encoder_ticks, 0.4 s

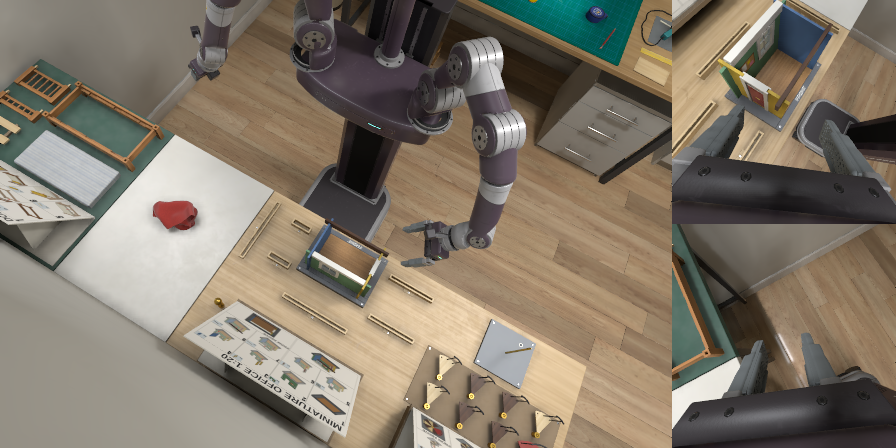R joints 58 2 81 81 -103 25 -30, 170 -536 215, -17 -51 -85, -95 32 -1, 43. L joints 47 20 71 65 46 54 28, 359 316 216, 24 -59 -77, -92 -39 1, 94. Torso joints 887. Base. Camera 846 236 1329, -37 -11 -92, -49 87 9
2709,2071,2965,2973,874,2330,1711,43,2580,2280,2852,2786,2577,2657,2367,94,887,0,0,2048

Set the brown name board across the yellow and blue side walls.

2709,2071,2965,2973,874,2330,1711,44,2577,2279,2853,2786,2578,2654,2368,94,887,0,0,2048
